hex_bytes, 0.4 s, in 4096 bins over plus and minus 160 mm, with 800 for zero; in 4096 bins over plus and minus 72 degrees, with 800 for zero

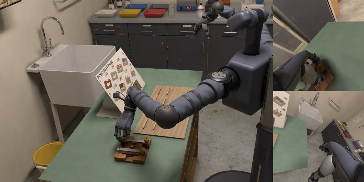R 365 673 1831, 0 100 0, -66 0 76, 96, tips 15 -12 123, 21 106 124, 4 106 125, -13 107 122, -28 104 102. L -141 909 1150, 0 100 0, 54 0 84, 36, tips 15 -21 125, 23 -72 125, 6 -72 125, -10 -40 66, -21 -39 59. Base. Camera 966, -4 50 87, 100 8 0

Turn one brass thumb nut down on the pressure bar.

800800800800800800000800800800800800800800800800800800800800800800800800800800800800C1F7FF7B47F3800847800800861801800800800800800800800800800
